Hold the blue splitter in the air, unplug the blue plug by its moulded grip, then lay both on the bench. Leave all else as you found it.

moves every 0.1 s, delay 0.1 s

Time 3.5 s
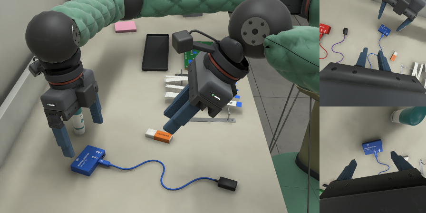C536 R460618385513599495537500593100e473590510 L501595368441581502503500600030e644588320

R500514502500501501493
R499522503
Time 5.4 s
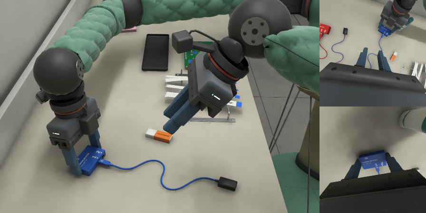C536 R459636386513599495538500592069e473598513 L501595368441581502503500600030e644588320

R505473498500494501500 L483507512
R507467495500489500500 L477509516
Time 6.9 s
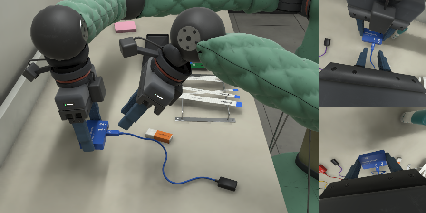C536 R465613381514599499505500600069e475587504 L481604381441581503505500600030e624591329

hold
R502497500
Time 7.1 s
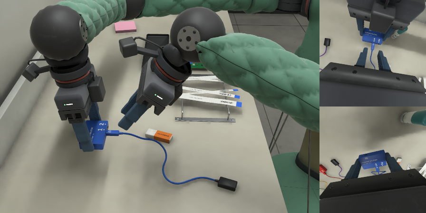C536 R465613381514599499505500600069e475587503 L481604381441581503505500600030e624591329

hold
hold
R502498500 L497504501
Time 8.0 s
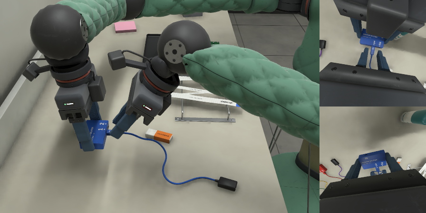C536 R465613381514599499505500600069e475587503 L476611382442582502504501600026e620593331

hold
hold
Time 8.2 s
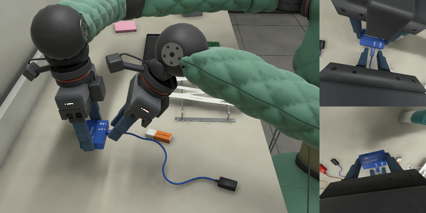C536 R465613381514599499505500600069e475587503 L475611382442582502504501600026e620594331

L501498500500500500474
hold
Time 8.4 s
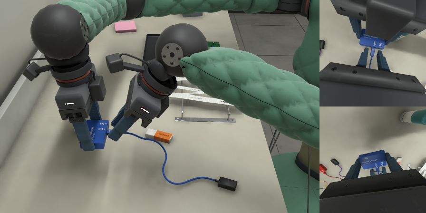C536 R466613381514599499505500600069e475587503 L475611382442582502504501600026e620594331

hold
hold
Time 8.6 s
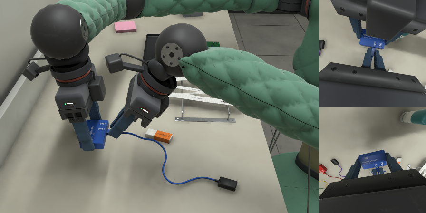C536 R465613381514599499505500600069e475587503 L475611382442582502504501600010e620594331

L502498500
L505498500
L508498500
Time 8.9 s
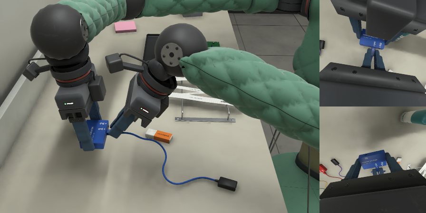C536 R466613381514599499505500600069e475587503 L475611382442582502504501600010e620594331

L511498500
L513498500
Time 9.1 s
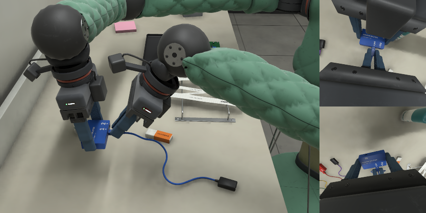C536 R466613380515599499504500600069e475587503 L476611382442581502504501600010e621594331

L516498500
L515498500
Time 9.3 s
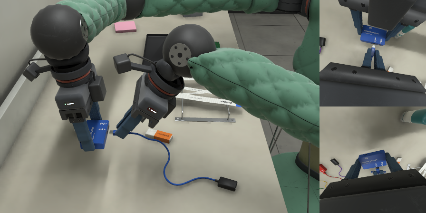C536 R465613381514599499505500600069e475587503 L479612382442582502504501600010e622594330

L513498500
L511498499
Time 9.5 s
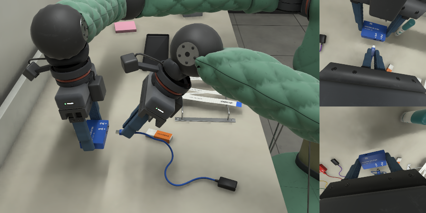C536 R465613381514599499505500600069e475587503 L482611382442582502504501600010e625594328

hold
hold
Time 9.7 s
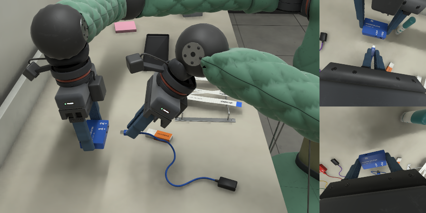C536 R465613381514599499505500600069e475587503 L484611381442582502504501600010e626594327

hold
L502498500
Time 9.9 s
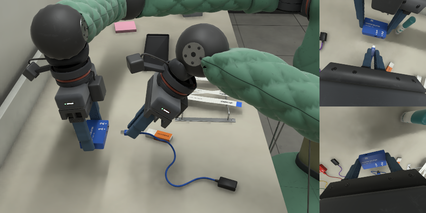C536 R465613381514599499505500600069e475587503 L484611381442582502504501600010e626594327

R501499500 L502500500
R500505501500501500500 L501506500500501501500
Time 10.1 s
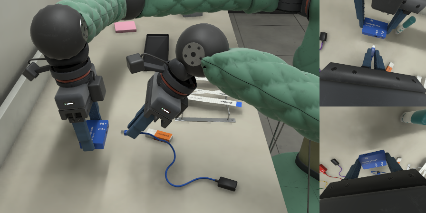C536 R465613381514599499505500600069e475587503 L484611381442582502504501600010e627594327

R497514502500502501500 L499515501500502501500
R494523503500502501500 L498525501500503501500
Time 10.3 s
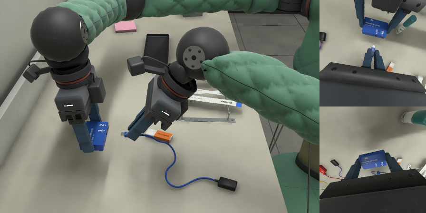C536 R465615381514599499506500600069e475587504 L484614381442581502505501600010e627595327

R492529503500503500500 L497531501501503501500
R493528503500503500500 L498529500501502501500
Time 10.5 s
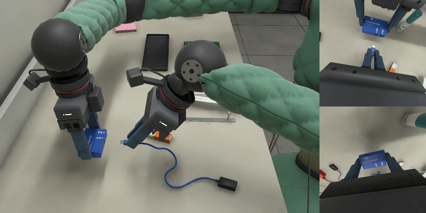C536 R463621381513599499507500600069e474590505 L483620382442581504507500600010e627598327

R495525503500502501500e501514499 L499526501500502501500
R498520502e501510497 L500521501e498518503
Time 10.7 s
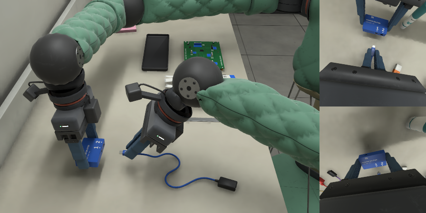C536 R461628382513599499509500600069e474594506 L482627382441581505509500600010e628602327

R500516501 L501517500500501500500
R501513500500501500500 L501514500
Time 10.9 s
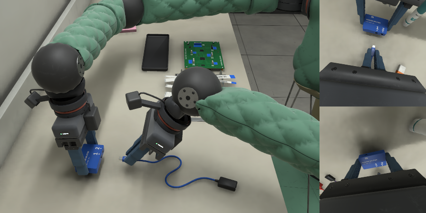C536 R461632383512599499510500600069e474595507 L482632382441581506510500600010e628605327

R501507500 L501506500
L502504501
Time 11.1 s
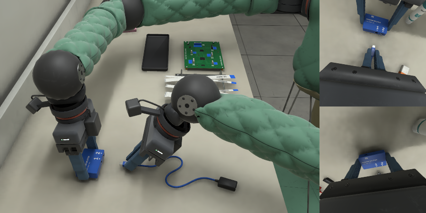C536 R461635382513599499511500599069e474597507 L482634382441581506510500599010e628607328

hold
hold
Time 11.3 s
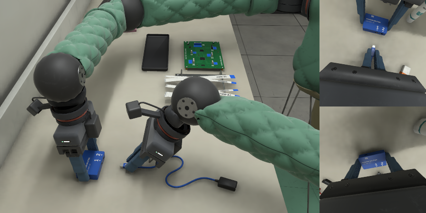C536 R461636383513599498511500599069e474597508 L482635382441581506510500599010e628608328

R501498500
hold
R502499500500500496500
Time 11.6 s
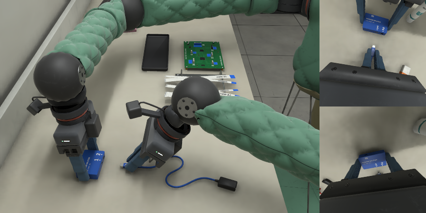C536 R461635383513599498511500599069e474597508 L482635382441581506510500599010e628608328

R502498500499500492500 L501498500
R502498500499500489500
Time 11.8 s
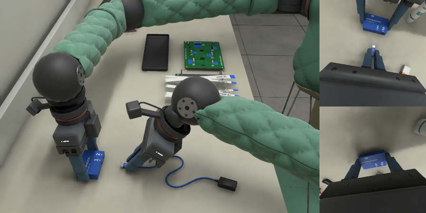C536 R461636383515599499511500599069e474598507 L482635382441581506510500599010e628608328

R502498500499500488500
R503499500500500490500
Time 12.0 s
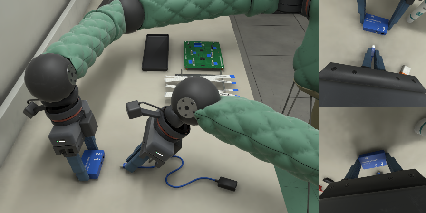C536 R461635383523597498511500599069e474600507 L482635382441581506510500599010e628608328

R503500500500500492500
hold
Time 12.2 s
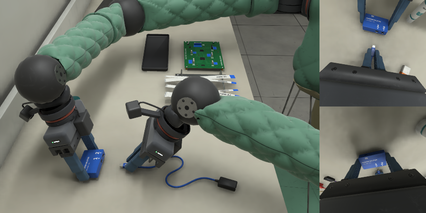C536 R461635383531595497511500599069e474601506 L482635382441581506510500599010e628608328

hold
hold
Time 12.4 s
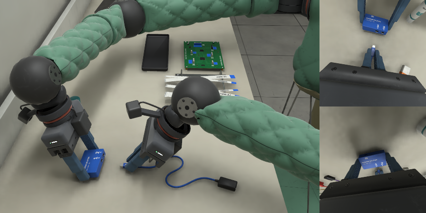C536 R461635382534594497511500599069e475602506 L482635382441581506510500599010e628608328

R501501501501500499519 L501499500500500500518
hold
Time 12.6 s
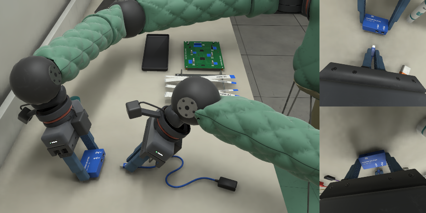C536 R461635382534594497511500599069e475602506 L482635382441581506510500599010e628608328

hold
hold
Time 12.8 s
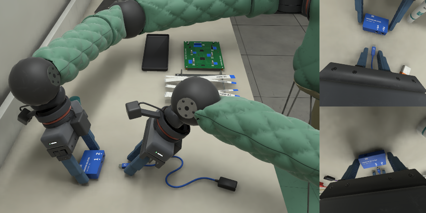C536 R461636383535594497510499599088e475602505 L482635382441581506510500599028e628608328

R502497500
hold
